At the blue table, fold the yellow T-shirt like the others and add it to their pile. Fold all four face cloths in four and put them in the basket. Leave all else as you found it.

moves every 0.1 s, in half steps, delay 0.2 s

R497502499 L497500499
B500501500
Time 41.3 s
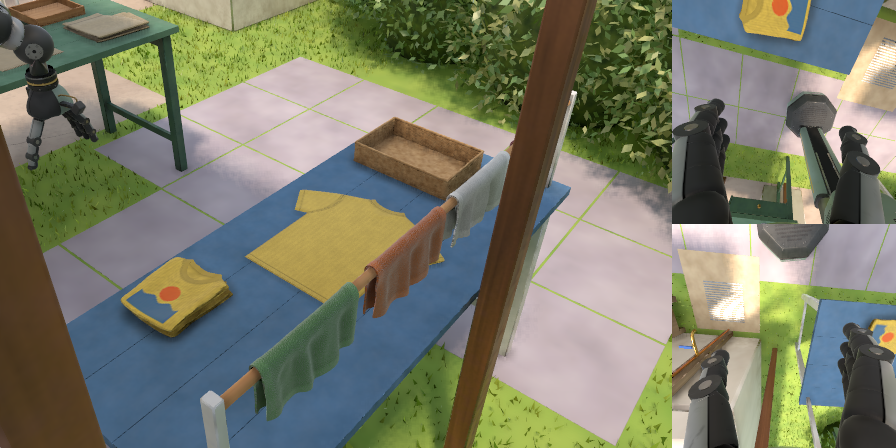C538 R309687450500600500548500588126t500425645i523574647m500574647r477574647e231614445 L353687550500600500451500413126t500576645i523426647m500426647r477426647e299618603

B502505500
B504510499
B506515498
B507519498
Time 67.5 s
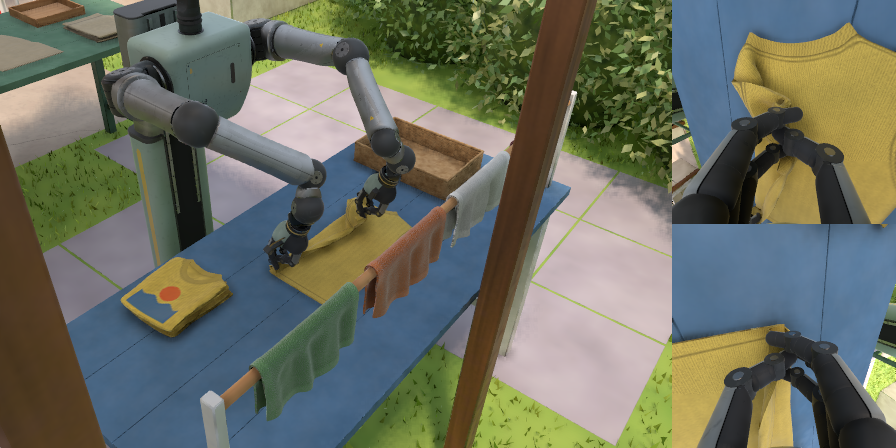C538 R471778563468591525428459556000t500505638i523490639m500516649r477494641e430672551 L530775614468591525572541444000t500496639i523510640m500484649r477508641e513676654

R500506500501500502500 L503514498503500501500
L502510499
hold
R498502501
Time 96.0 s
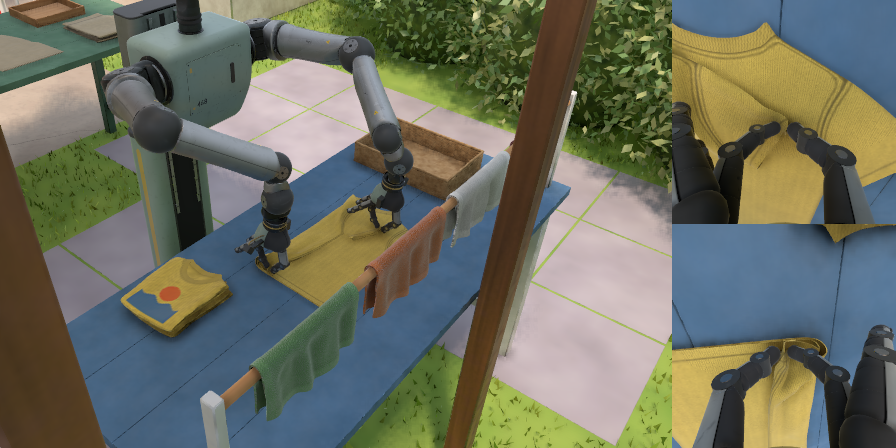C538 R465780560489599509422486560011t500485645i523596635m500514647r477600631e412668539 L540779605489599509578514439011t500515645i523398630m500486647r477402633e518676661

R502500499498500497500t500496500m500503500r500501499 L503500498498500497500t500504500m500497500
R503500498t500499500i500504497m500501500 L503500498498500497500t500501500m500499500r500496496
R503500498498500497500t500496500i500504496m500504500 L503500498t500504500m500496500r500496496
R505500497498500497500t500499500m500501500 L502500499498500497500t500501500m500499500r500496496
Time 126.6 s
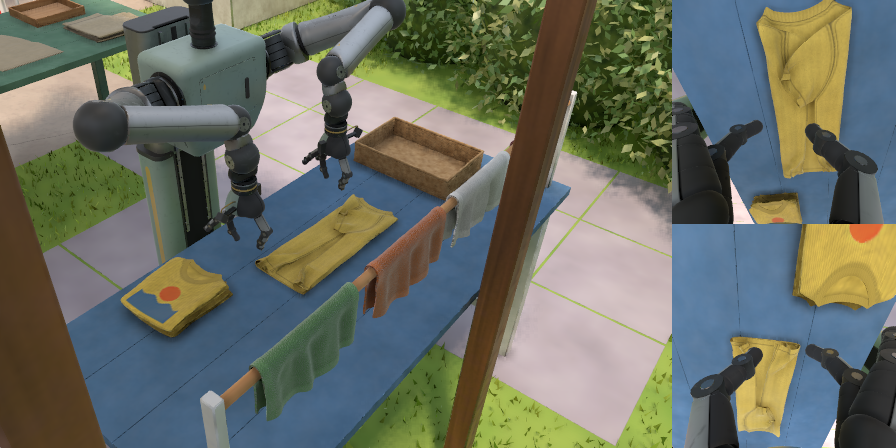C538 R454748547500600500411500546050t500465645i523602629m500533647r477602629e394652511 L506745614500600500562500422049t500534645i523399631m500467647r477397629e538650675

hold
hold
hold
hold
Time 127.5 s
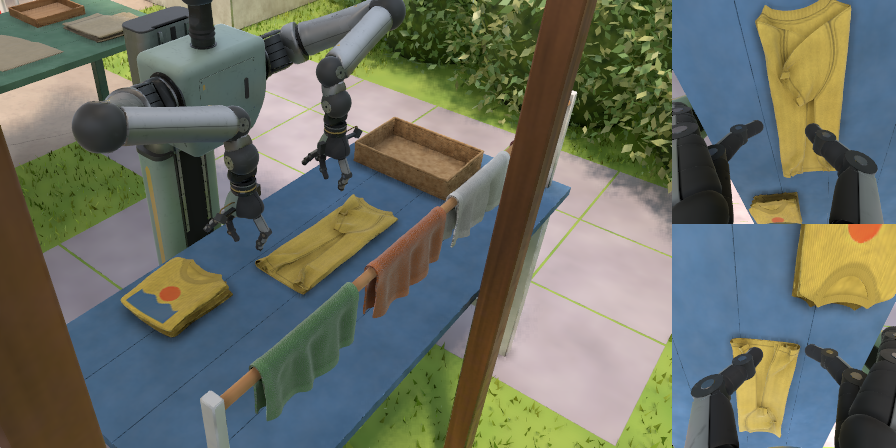C538 R453748547500600500412500548046t500467645i523602629m500531647r477602629e394652511 L505745613500600500561500421047t500533645i523400631m500469647r477397629e538650673

R497510509501518497500t500504500i500499500m500495500r500500499 L500502471502512499500t500497500i500496497m500504500r500501500e483474468
R495512511501522497500t500501500i500501499m500499500r500503498 L501502466502516499500t500499500i500496497m500501500r500500499e483478465
R496514512502526499500t500502500i500501499m500498500 L501502463500520500500e487490463
R496516515503530498500m500502500 L501504456500522500500t500496500i500500499m500506499r500497498
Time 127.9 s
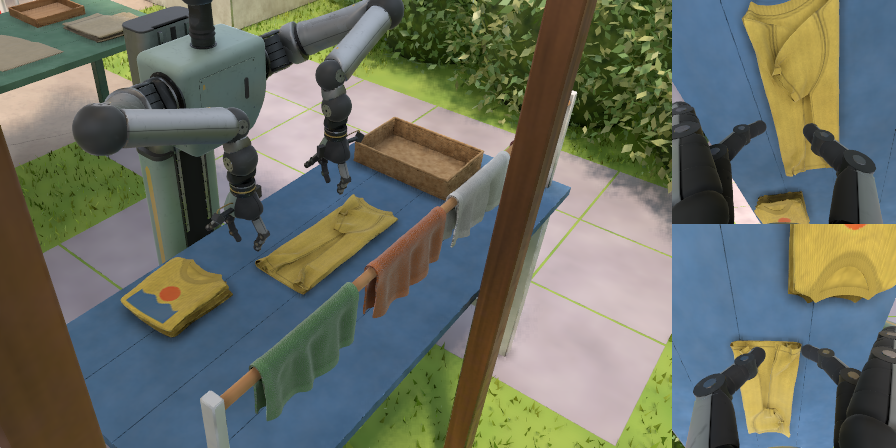C538 R453750548501600501419501558038t500470645i523600631m500526646r477598633e393654511 L505745607500600501554501416040t500531644i523400631m500473646r477400632e535646667

R496516515503532498500i500504497 L502506450502524499500t500499500i500499499m500499500r500496496
R496518515503536498500 L499508445502528499500t500499500m500502500
R497520517503538498500i500502498 L496508442502530499500i500496496m500497501
R498520518502538496500 L496508442502528499500
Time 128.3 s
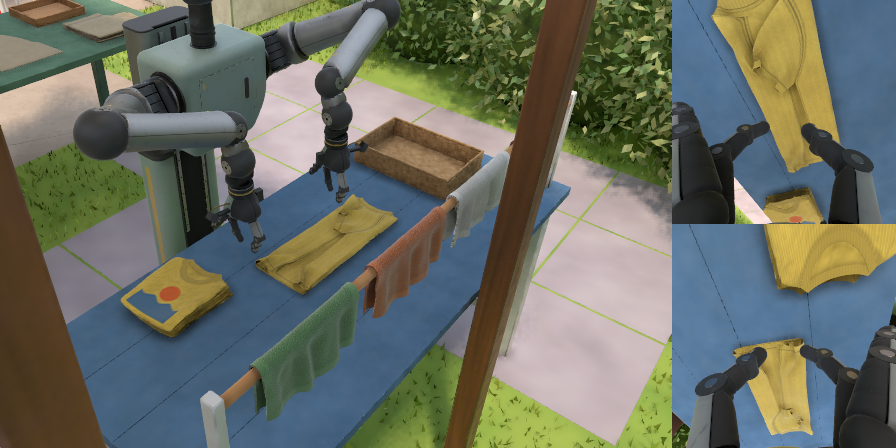C538 R452753551503600502434500575038t500471645i523601630m500527646r477602629e394657510 L506746597501600502538502407036t500529644i523401632m500476646r477400631e531646656

R499518520502538496500 L496510442499528498500
R499518520503538498500e513508501 L494512441499530498500i500497498
R501520519503538498500e513504501 L494514441502530499500
R502520518503538498500 L490516444502528499500i500497497
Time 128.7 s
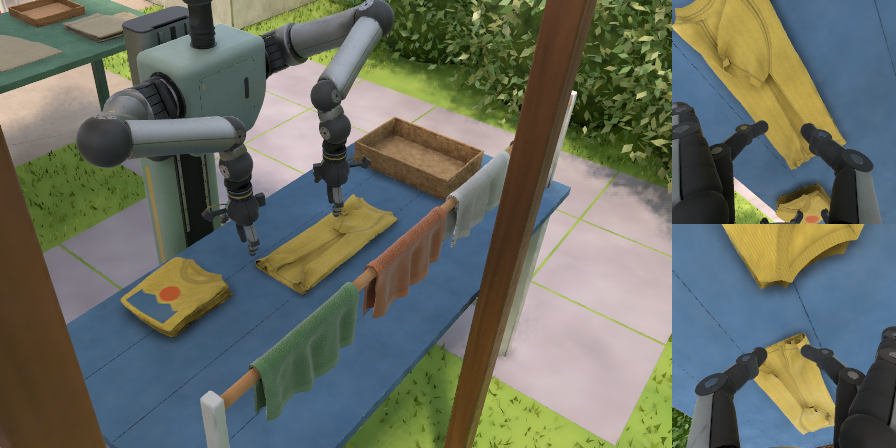C538 R452757555506600503459500591038t500471645i523602629m500527646r477603629e396659509 L505748583502600503517503401038t500529644i523400632m500474647r477398629e526647644

R502518518502538496500 L489518445502528499500
R504518519502538496500 L487520446502530499500
R506518520503538498500 L485524447500530500500
R506518520503538498500 L482526449500528500500
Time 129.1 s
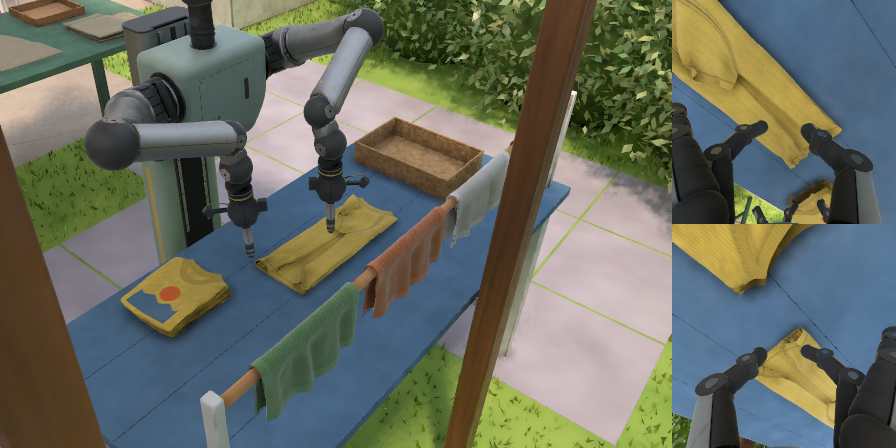C538 R453761559509600503490498600038t500471645i523602629m500527646r477603629e400661509 L503752569504600505491505401038t500529644i523397629m500474647r477398629e518649631

R508518519503538498500 L479526449501528497500
R508518519503540498500 L477530453501530497500
R507516517502538496500e529508507 L475532457500530500500
R510516518502536496500e525502505 L476532461500528500500
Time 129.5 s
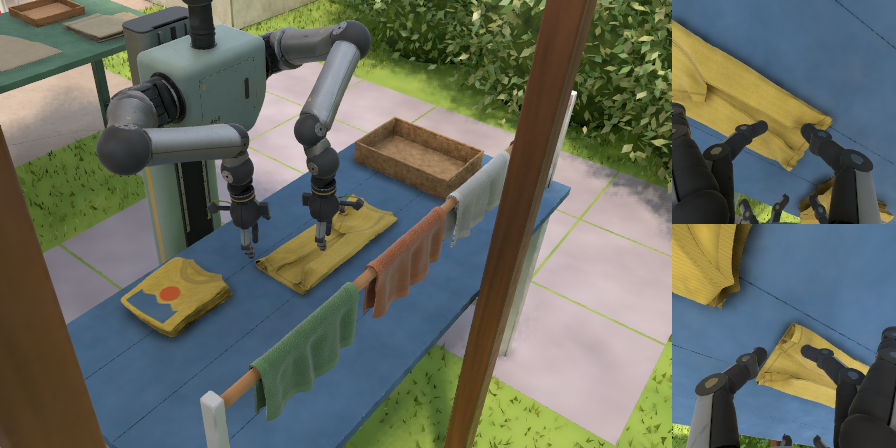C538 R455765562511599502516496599038t500471645i523602629m500527646r477603629e405664509 L499757559505600505473506404038t500529644i523397629m500474647r477398629e509654620

R509516516503534498500 L476530465502526499500e468534464
R507514514503532498500 L474530469502524499500e476544468
R509512513501526497500 L477528474499520498500e480538475
R508510512501522497500 L480524482499516498500e482528481
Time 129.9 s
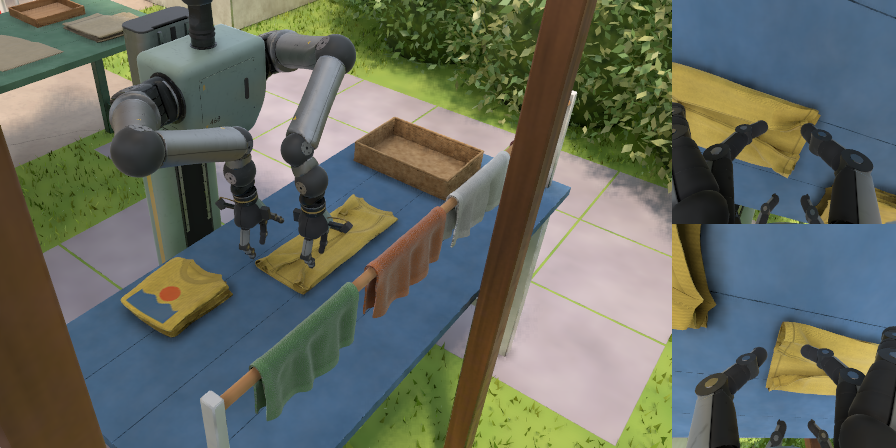C538 R457768565513599501542493591038t500471645i523602629m500527646r477603629e411665510 L494764550506600506453508412038t500529644i523397629m500474647r477398629e502661612

R505506511502520499500 L484520487500514500500e484524484
R504506509502516499500 L485518489500512500500e488526486
R505506507502512499500 L489514491500510500500e490520490
R503504505500508500500 L492508496500506500500e493512493
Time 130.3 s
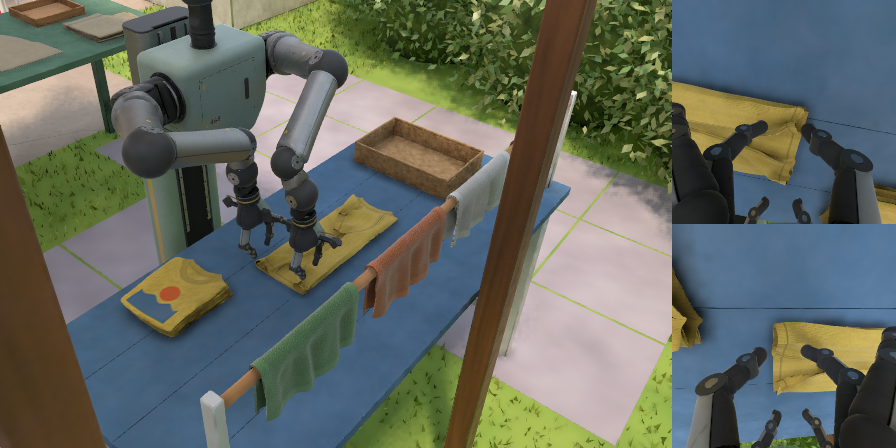C538 R458770567514599500556492582038t500471645i523602629m500527646r477603629e415666512 L490769546507600505443508419038t500529644i523397629m500474647r477398629e498667609

R501502504500504500500 L496506501500504500500
hold
R499502503
hold
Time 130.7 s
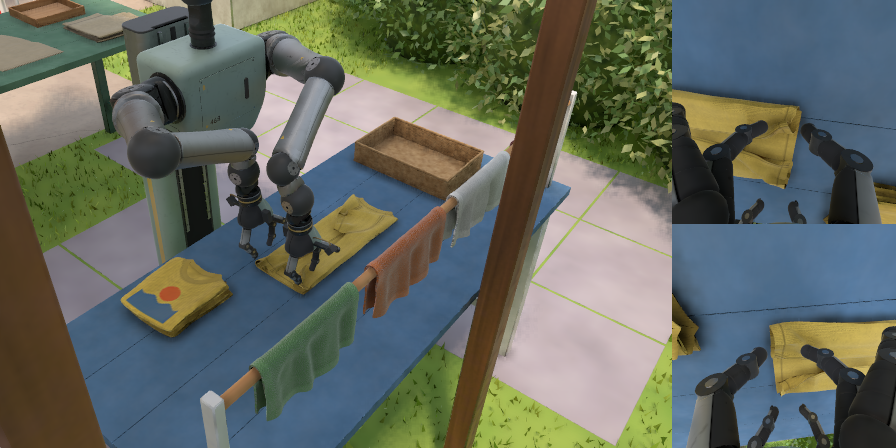C538 R459770568515599499560492579038t500471645i523602629m500527646r477603629e416666512 L488770545508600505439509421038t500529644i523397629m500474647r477398629e497668608

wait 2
L498500501
R499502503 L498502501
R499506503 L499504503
R499512503 L501510504
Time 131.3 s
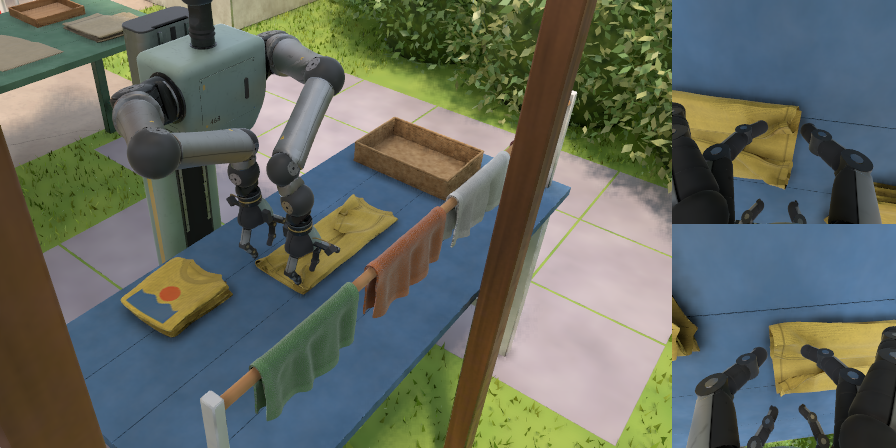C538 R459770568515599500560491579038t500471645i523602629m500527646r477603629e417666512 L488770545508600505439509421038t500529644i523397629m500474647r477398629e497668608

R501516504 L501516504
R503522505 L499520506
R503526505 L499522506
R502526503 L499524506e506526498
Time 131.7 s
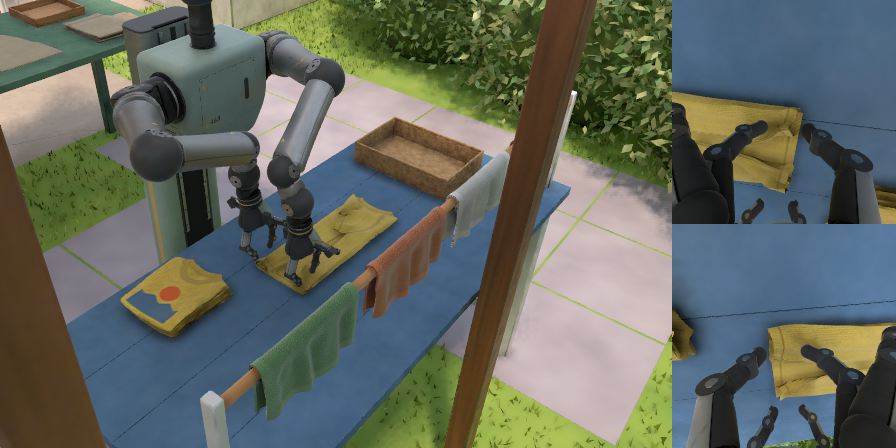C538 R459774569515599500560491579038t500471645i523602629m500527646r477603629e418669512 L488773545508600505439509421038t500529644i523397629m500474647r477398629e497670608

R501526504 L499524506e506528498
R502526506 L499522506e503526498
R502524506 L499520506
R502518503 L499518506
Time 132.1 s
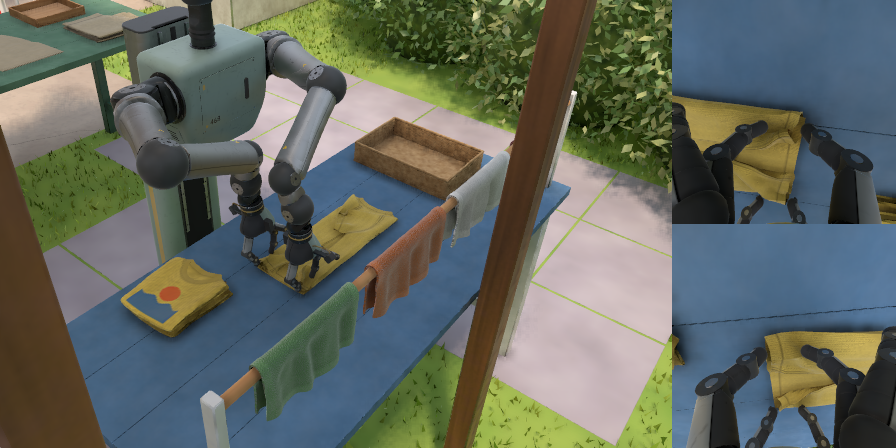C538 R460779569514599499560492579038t500471645i523602629m500527646r477603629e421673512 L488778546508600505439509421038t500529644i523397629m500474647r477398629e499675608

R502512503 L499512503
R499508503 L499506503
Lt500500501
hold
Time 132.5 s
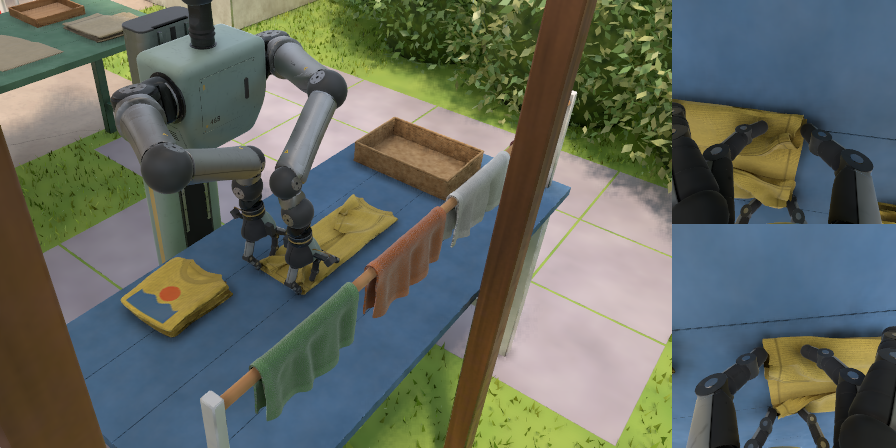C538 R460782569515599499560492579038t500471645i523602629m500527646r477603629e422675512 L488780546508600505439508421037t500528644i523397629m500473647r477398629e499677608

Lm500499500
Rt500500501
R501506504 Lm500501500
Rt500503500i500499501m500494499r500499501 L501506504t500496499i500502502m500508498r500501502
R502506506t500508498i500494505m500488497r500494505 L502506506t500492498i500506505m500514496r500504503
R502506506t500511497m500484496 L503506508t500489497m500517495r500506505
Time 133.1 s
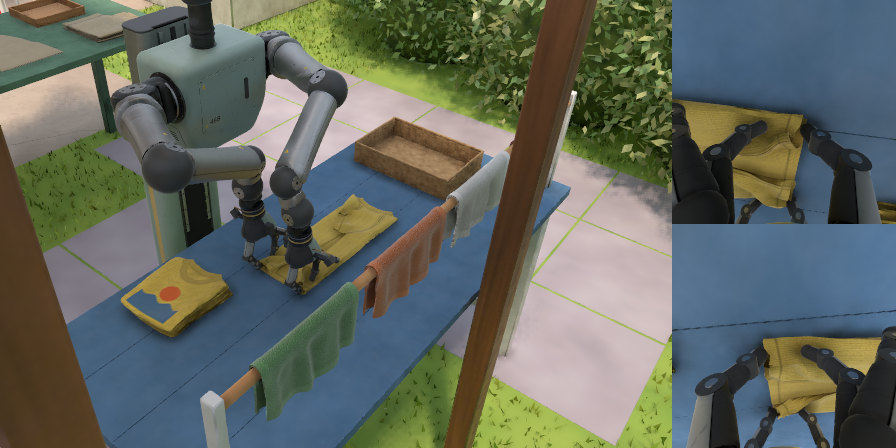C538 R460782569514599499560492579038t500471645i523602629m500527646r477603629e422675513 L488780546507600504439508421037t500528645i523397629m500473647r477398629e499677608

R503506508t500511497i500494505m500487496r500494505 Lt500490498i500506505m500513496r500506505
Rt500509498i500494505m500490497r500494505 L502502506t500491499i500506505m500509498r500506505
R502502506t500508499i500494505m500493499r500494505 Lt500493499i500506505m500507499r500506505
Ri500493505m500495499r500493505 L501500504t500494499i500507505m500506499r500507505
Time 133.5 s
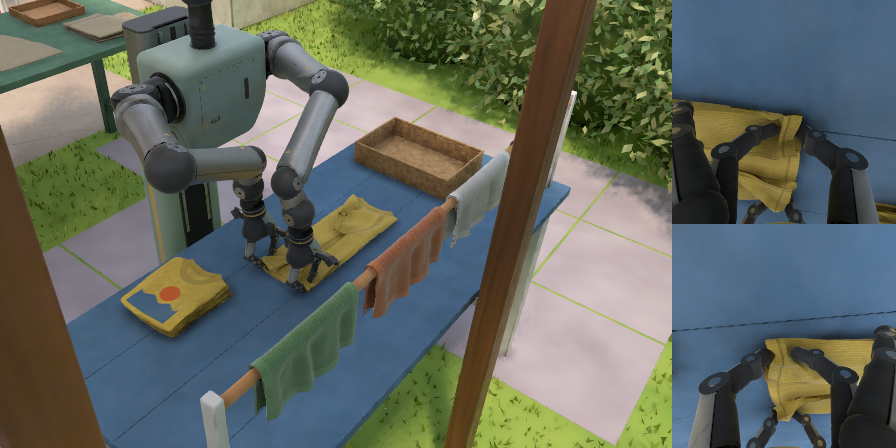C538 R461782570514599499560492579014t500480642i523597634m500512642r477597634e423676513 L489781547507600505439508421012t500519642i523403634m500489642r477403634e500677608

R502500503t500506500m500495500r500494504 L501500504t500494499i500507504m500506499r500507504
R502500503t500502501m500499501 L502502506t500494499i500505503m500506499r500507504
R502500506t500499502i500497502m500503503r500497502 Lt500494499i500506503r500507504
Rt500500501m500502502 L502502503t500493498i500507504m500507498r500507504
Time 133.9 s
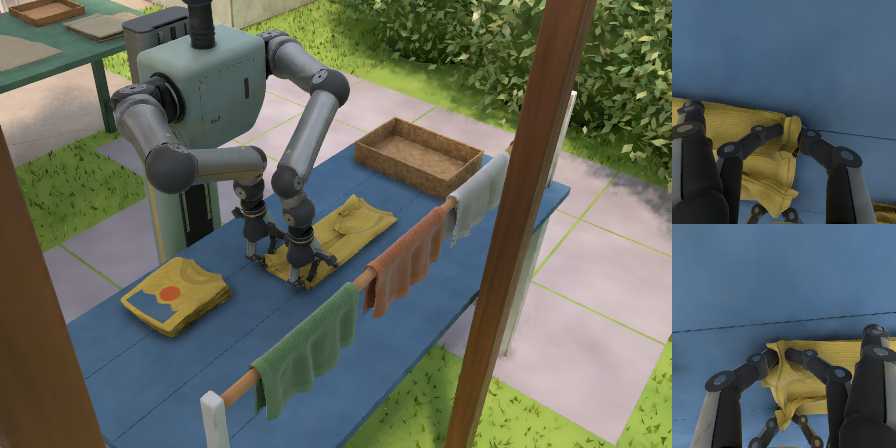C538 R461782571515599499560492579003t500486642i523589640m500507642r477589640e424676513 L489781548508600505439509421004t500514643i523412640m500493642r477412640e501676609

R501502504t500501500i500499501m500501501r500499500 L503502505m500508497r500507504
R502502506t500502500i500501499m500499500r500501499 L502502506t500492498i500505503
Rt500502500i500503498r500501499 L502502506r500504502
R503502505t500503500i500503498m500498500r500498501 Lm500508497
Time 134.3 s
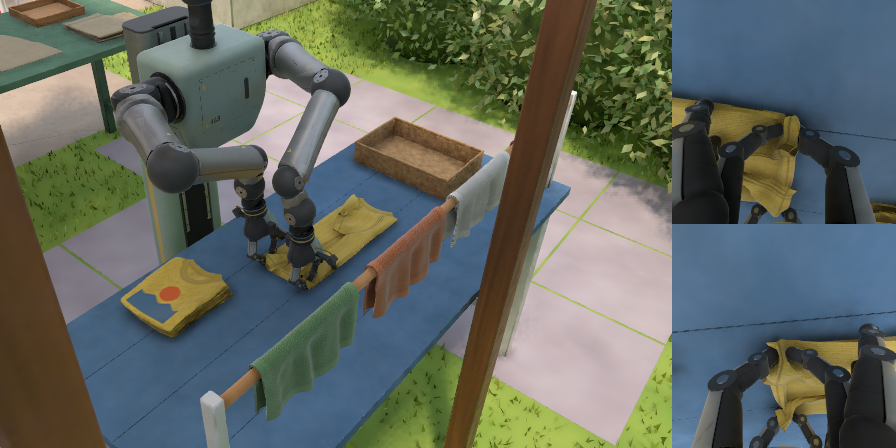C538 R461782571515599499560492579005t500486643i523588641m500509644r477587641e424676514 L490781548508600505439509421003t500514643i523418644m500493643r477419644e501676609

Rt500502500m500499500 L501502504m500509497
Rt500502500 Lt500492497
Rt500502500m500498500r500498501
Rt500503499m500497499r500498501 Lm500510496
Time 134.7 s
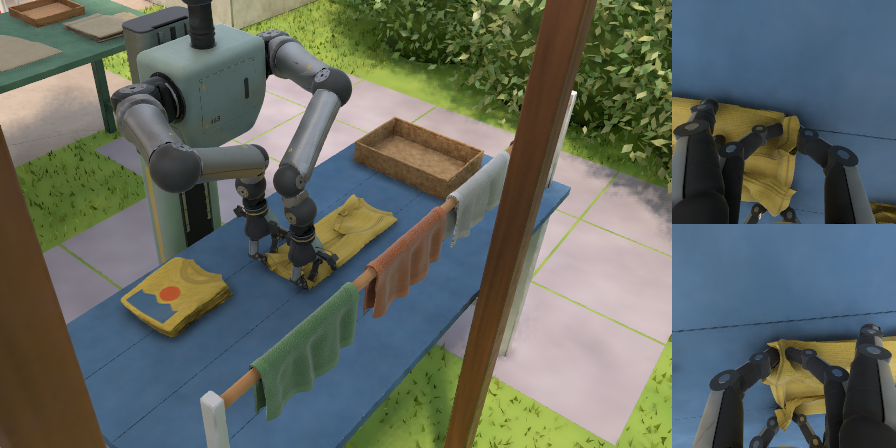C538 R462782572515599499560492579003t500487644i523590639m500508644r477586641e425676514 L490781549508600505439508421003t500513644i523420645m500493644r477422645e502676609

R499502503t500504499i500499500m500495499r500497502 Lt500491497i500500499
Rt500506498i500499501m500493498r500496502
Ri500499501r500496502
R499502503t500506498i500496503m500493497 Li500502501
Ri500498502r500497501 Li500502501
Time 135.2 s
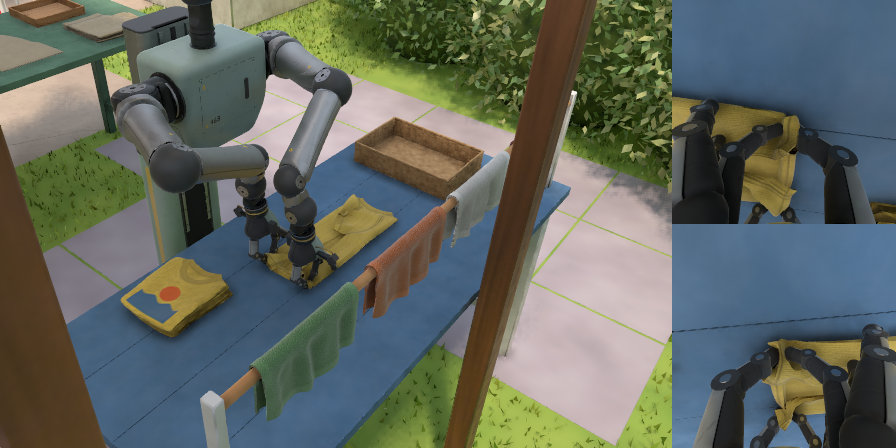C538 R462782572515599499560492579001t500488644i523590639m500507644r477582643e425676514 L490781549508600505439508421003t500513644i523421644m500493644r477422645e502676609

hold
Rr500498501
Rt500506498 Lm500511496
Rt500507498m500492497
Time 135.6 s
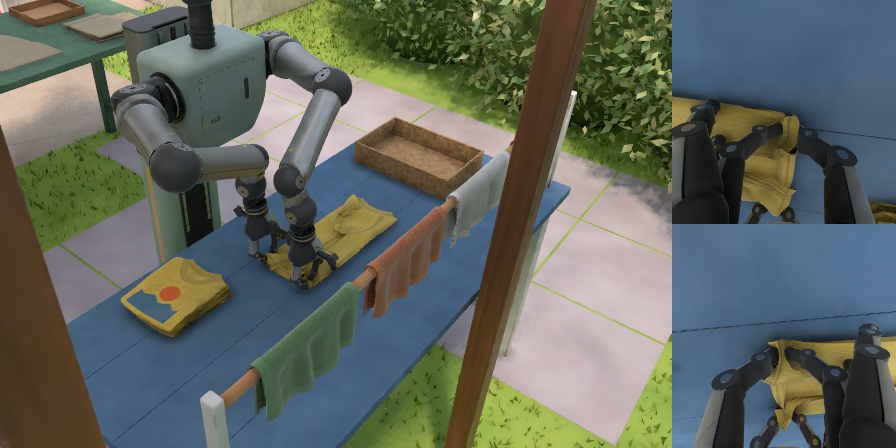C538 R462782572515599499560492579001t500488644i523587642m500507645r477578645e425676514 L490781549508600505439508421003t500513644i523422645m500493644r477422645e502676609

Rr500499500
Rt500508497m500490496 Lt500491496
Rt500509496m500488495
hold
R499502503 L501502504
R501500504 L501500504
R503496505 L503496505
R503492505 L505492507
R503486508t500506498m500493497 L505486507t500490496
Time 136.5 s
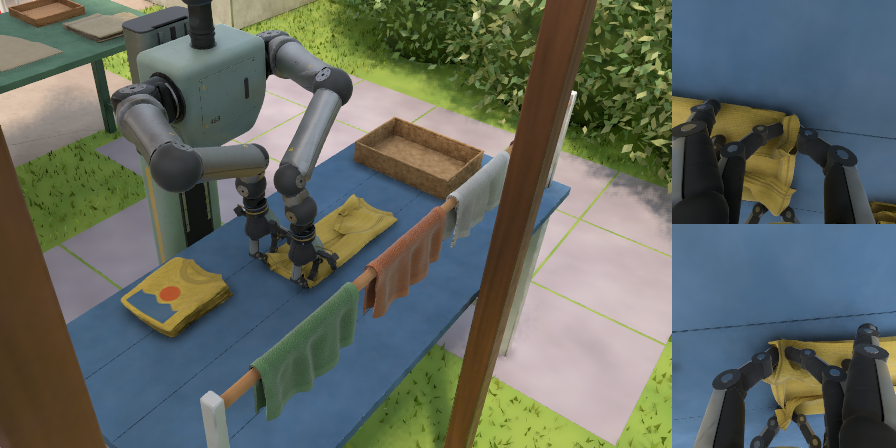C538 R463781573515599499560491579001t500489644i523587642m500507645r477577645e426675514 L490780549508600505439509421002t500513644i523422645m500493644r477422645e503676610

R504484509t500503499i500503498m500497499r500501500 L506484508
R507482510i500504497r500504499 L507480510498500501500
R508478512t500504499m500496499r500505498 L508478512
R509474513i500504497r500504498 L510474515
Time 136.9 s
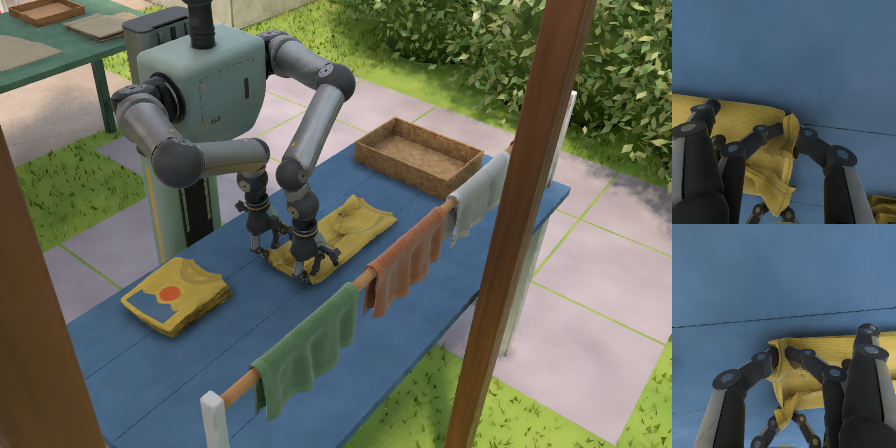C538 R464778574515599500560491579002t500488644i523587641m500508645r477579645e427673515 L492776551507600504439508421002t500513644i523422645m500493644r477422645e505673612

R511470516i500505497r500503498 L511470516m500511495
R511468519 L512468518499500503500
R514466520m500495498e514468517 L515466521
R517464525e517468518 L519462524499500503500
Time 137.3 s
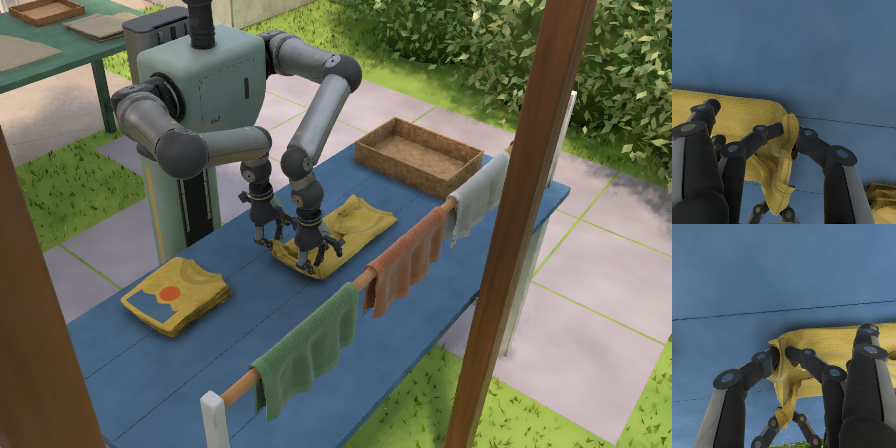C538 R466771577515599500560491579002t500489645i523589640m500508645r477583643e429668518 L494770554506600504439507421002t500513644i523422645m500493644r477422645e509668615

R519462528e518468519 L520462525499500503500
R523460530501500502500e520466525 L525460529
R524462532 L525462533499500503500
R525464533 L525462533
